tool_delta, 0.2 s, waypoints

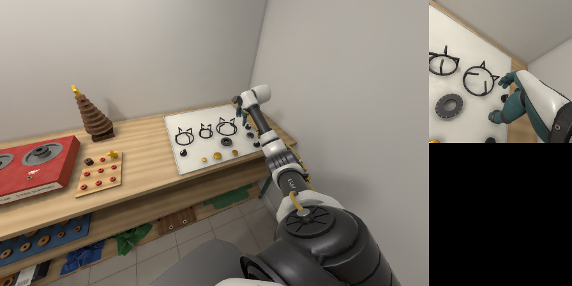R 166 476 679, 0 100 0, -19 0 98, 70, tips 15 4 124, 24 89 126, 6 89 126, -10 40 66, -21 39 60. Base. Head -36 41. Camera 611, 2 70 71, 100 -3 0

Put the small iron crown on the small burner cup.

R500500500500500500501t500499500i500500500m500501500r500500500l500500500 B490484485
